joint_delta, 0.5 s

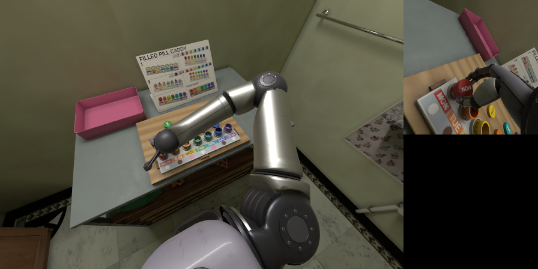R joints 111 36 62 129 54 61 -91, 430 4 91, 0 0 -100, 96 29 0, 37, tips 13 12 104, 20 62 106, 5 62 105, -8 35 48. Torso joints 769. Base. Head -26 55. Camera 116 -33 591, 51 -25 -82, -44 -90 0

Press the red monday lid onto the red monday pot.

R475501497491475498501485t501514497i499491499m500494498r500501499 T499 B500500500
